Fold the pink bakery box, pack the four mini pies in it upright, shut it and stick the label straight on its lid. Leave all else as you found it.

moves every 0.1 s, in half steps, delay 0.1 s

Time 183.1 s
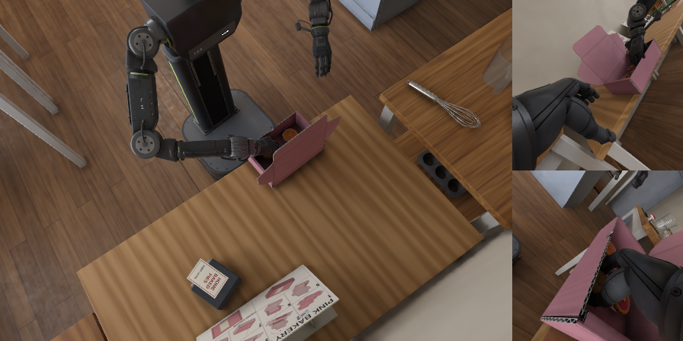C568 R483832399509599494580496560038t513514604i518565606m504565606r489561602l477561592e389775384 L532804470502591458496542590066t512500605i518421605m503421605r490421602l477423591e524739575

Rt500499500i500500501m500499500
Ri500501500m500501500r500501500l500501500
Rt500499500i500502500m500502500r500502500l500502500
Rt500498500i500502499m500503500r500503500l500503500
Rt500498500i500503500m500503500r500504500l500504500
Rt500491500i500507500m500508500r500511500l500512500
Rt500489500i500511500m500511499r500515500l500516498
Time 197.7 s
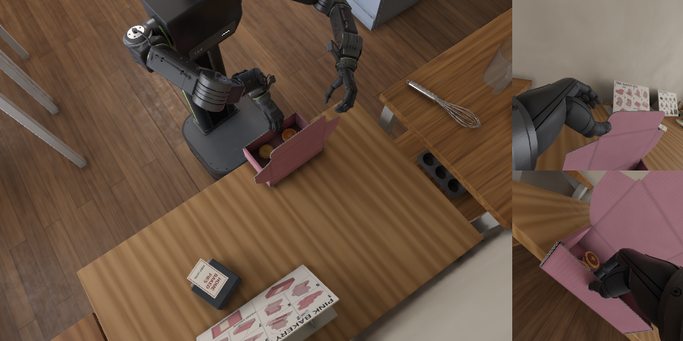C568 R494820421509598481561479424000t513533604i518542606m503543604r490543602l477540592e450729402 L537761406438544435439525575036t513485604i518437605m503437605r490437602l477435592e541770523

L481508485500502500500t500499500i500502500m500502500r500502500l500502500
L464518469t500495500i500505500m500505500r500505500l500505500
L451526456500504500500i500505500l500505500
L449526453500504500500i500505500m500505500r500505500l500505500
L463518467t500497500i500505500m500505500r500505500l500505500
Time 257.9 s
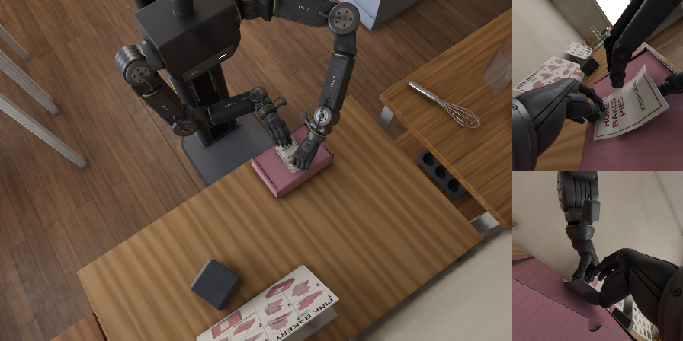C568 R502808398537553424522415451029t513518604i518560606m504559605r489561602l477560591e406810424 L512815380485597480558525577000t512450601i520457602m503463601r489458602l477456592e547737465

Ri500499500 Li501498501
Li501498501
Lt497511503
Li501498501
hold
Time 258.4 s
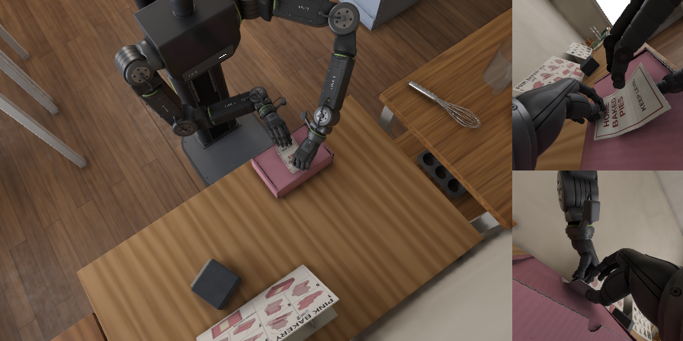C568 R502808398537553424522415451026t513520604i518559605m503559605r489559602l477561592e406810424 L512815380485597480558525577000t512450600i520457602m503463601r489458602l477456592e547737465

R490498510
R477498528
R465496543
R461496553e470508534 Lt496510504i501498502
R459496554e465508543
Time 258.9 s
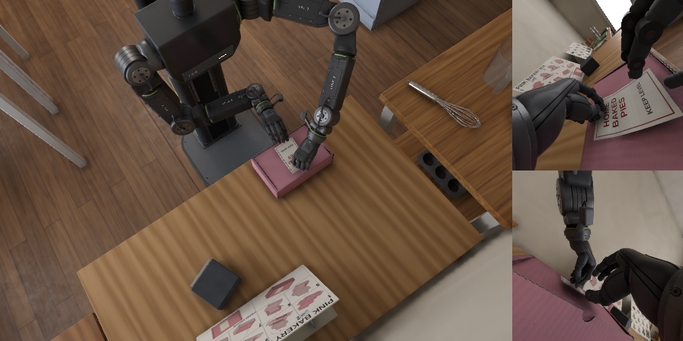C568 R498808404537553424522415451026t513520604i518559605m503559605r489559602l477561592e403811427 L512815380485597480558525577000t512451600i521457602m504463601r489458602l477456592e547737465

R459496554e464508549
R465496545e470504540 Lt496510503i501497501
R477498528e482502525
hold
Li502497501
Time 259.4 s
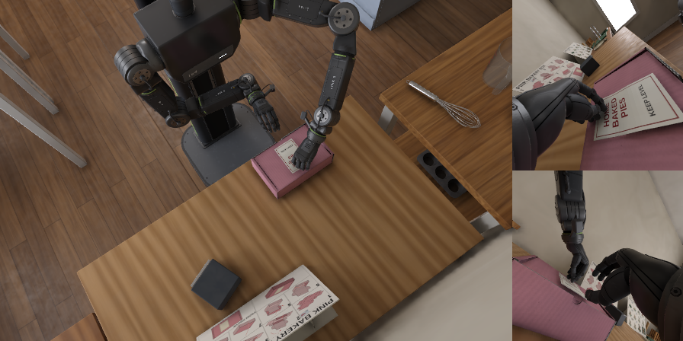C568 R492807412537553424522415451026t513520604i518559605m503559605r489559602l477561592e397812435 L512815380485597480558525577000t512451600i521457603m504463601r489458602l477456592e547737465

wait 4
R500500502
hold
hold
R500500500
hold
hold
hold
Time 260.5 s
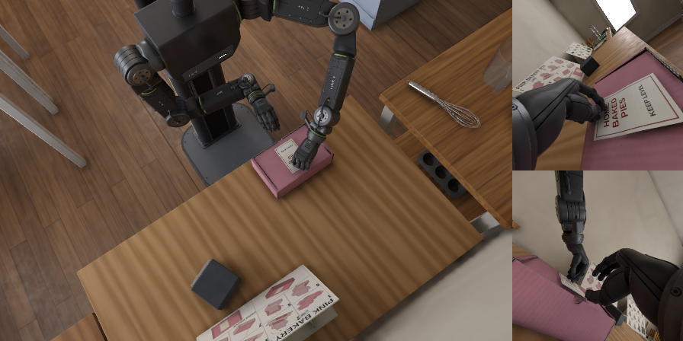C568 R492807412537553424522415451026t513520604i518559605m503559605r489559602l477561592e398812435 L512815380485597480558525577000t513452600i522456603m504463601r489458602l477456592e547737465

R465494482505494503500e454504514 L495488511
R435488462511490507500e410504526 L489470520
R408482446514486509500e381502516 L478470532i500499500m500496503
R399478442512486509500 L468484540i500499500
R397480441512486509500 L474514531
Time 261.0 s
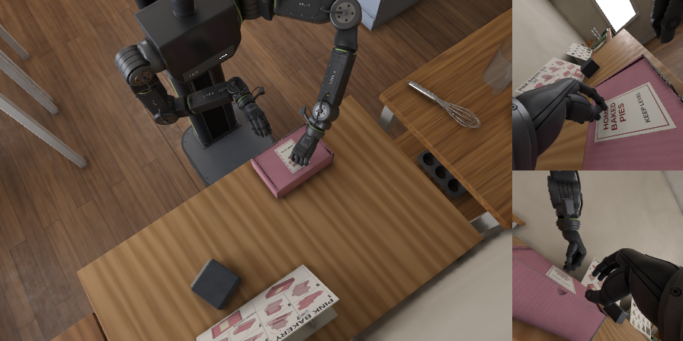C568 R480805405540561431529421447026t513520604i518559605m503559605r489559602l477561592e381812437 L509812385485597480558525577000t513452601i522456603m504463602r489458602l477456592e548733468

R401482440514488511500 L488532518
R403482441514488511500 L495530505502500500500
R408482444514488511500e401468440 L497514503
R433486462509490506500 L494486509
L488470518
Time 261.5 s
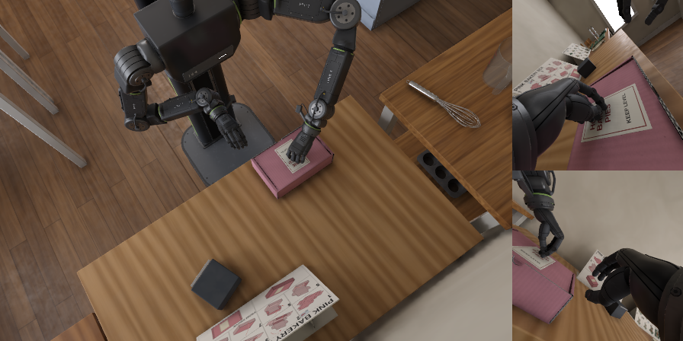C568 R460802394541570442541429443026t513520604i518559605m503559605r489559602l477561592e359807427 L507815387486597481558524578000t513453601i522455603m504464602r489458602l477456592e548734469

L479470528
L473486537
R500498502 L479514530
L486532517
L495530505
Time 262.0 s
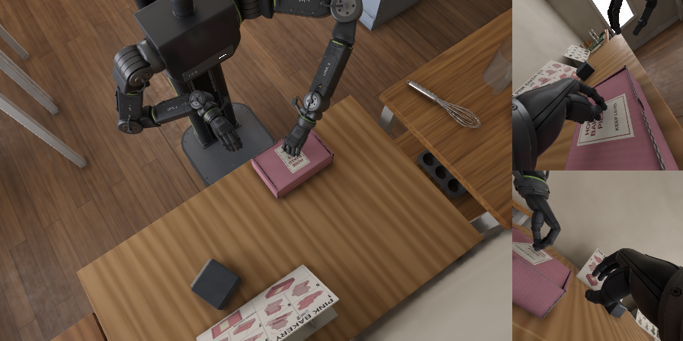C568 R459802393541571442541429442026t513520604i518559605m503559605r489559602l477561592e357807426 L504814393486597480558524578000t513453601i522455603m504464602r489458602l477456592e549732471

L497514503
L494484509
L488468516
L480468526
L473486535
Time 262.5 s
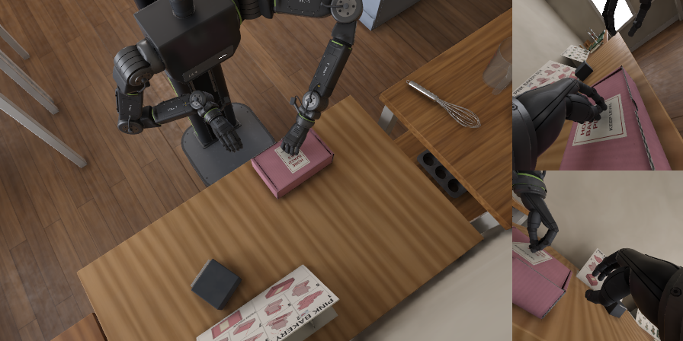C568 R459802393541571442541429442026t513520604i518559605m503559605r489559602l477561592e357807426 L502812395486597480558524578000t513453601i522455603m504464602r489458602l477456592e549729472

L477514530
L488532518
L494530507
hold
hold
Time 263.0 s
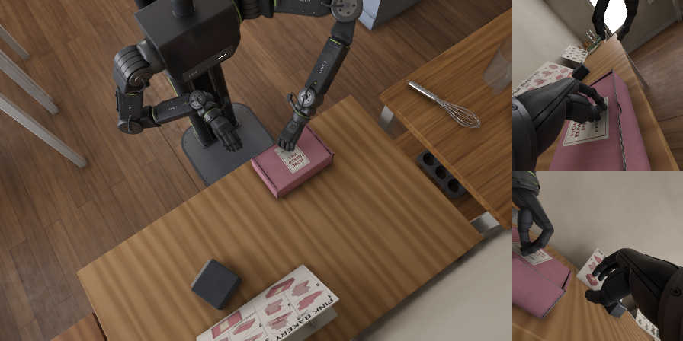C568 R459802393541571442541429442026t513520604i518559605m503559605r489559602l477561592e357807426 L499816398485597480558524578000t513453601i522455603m504464601r489458602l477456592e549732473

hold
hold
L501464502t495509503i501498501
L506426510t495515504i501495501m499490504r500495500l499495501
L526408529t494526505i501486502m499481504r500487501l499488501
L546418552t495530504i501481501m499478504r500484500l500483500
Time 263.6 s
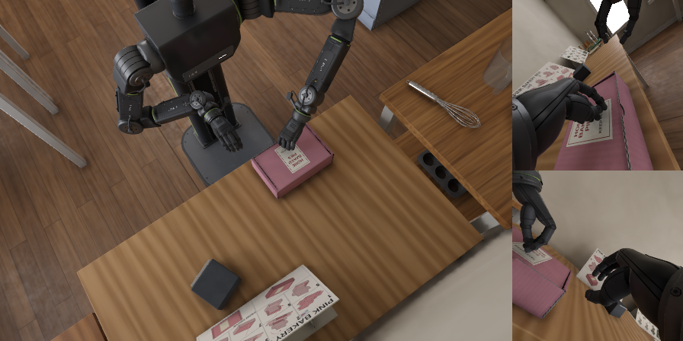C568 R459802393541571442541429442026t513520604i518559605m503559605r489559602l477561592e357807426 L500809399485597480558524578000t513455601i523453604m504463601r489456602l476454592e549724477

L566440571t495528502i500484501m499478503r500484500l501484499e504474616
L576458581t499515499i498492500m500488500r500489499l501490499e502506636
L581470584t501506499l501494499e496532643
L583474587t502502500i498500500l500498500e485552644
L583474587t502500500i498501500e475566644
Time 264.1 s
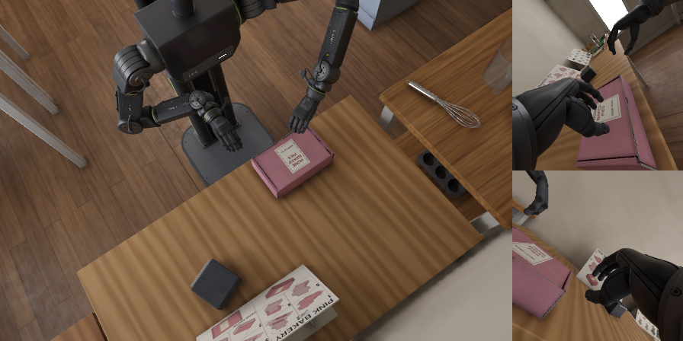C568 R459802393541571442541429442026t513520604i518559605m503559605r489559602l477561592e357807426 L515798414485597480558525578037t509486605i521435605m503437605r489437602l477435592e549725504

L585474587i498501500e468574632
L584476589t502499500i498501500e459568614
L581478584
L556484560
L529490533i499500500
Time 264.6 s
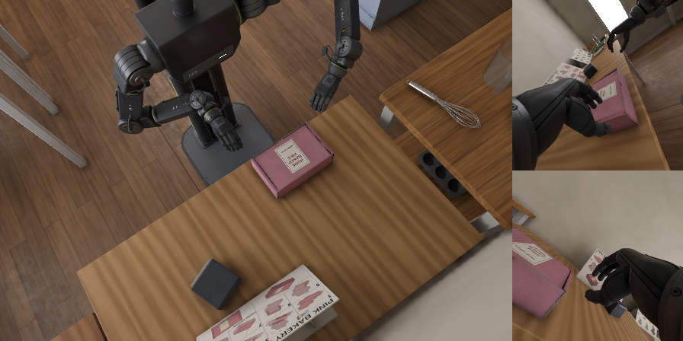C568 R459802393541571442541429442026t513520604i518559605m503559605r489559602l477561592e358807426 L533792431485597480558525578037t511486605i519436605m503437605r489436602l477435592e542738528

hold
Lt501499500
hold
hold
hold
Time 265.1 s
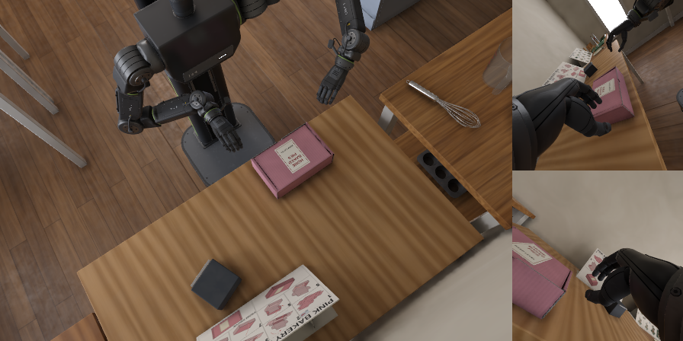C568 R459802393541571442541429442026t513520604i518559605m503559605r489559602l477561592e358807426 L535792434485597481558524578036t512485605i518436605m503437605r489436602l477435592e541738529

hold
hold
hold
hold
hold
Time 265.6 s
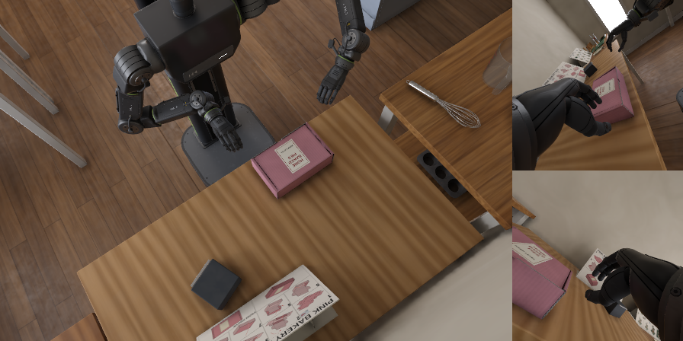C568 R459802393541571442541429442026t513520604i518559605m503559605r489559602l477561592e358807426 L535792434485597481558524578036t512485605i518436605m503437605r489436602l477435592e541738529

done
